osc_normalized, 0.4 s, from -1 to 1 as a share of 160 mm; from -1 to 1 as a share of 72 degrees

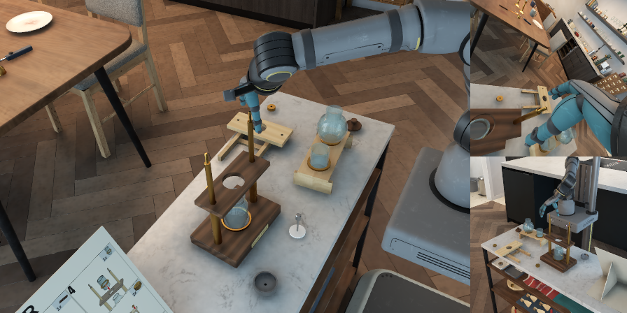R 481 190 293, 1 1 -100, 72 -70 0, 81, tips 12 -8 104, 17 87 105, 3 87 106. Base. Camera 118 792 843, 41 -60 -69, -85 -52 -5

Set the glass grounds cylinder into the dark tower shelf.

[-0.217, -0.350, -0.244, -0.004, 0.000, -0.392, -1.00, 0.000, 0.000, 0.000, 0.000, 0.000, 0.000, 0.000, 0.000, 0.000, 0.000, 0.000, 0.000]
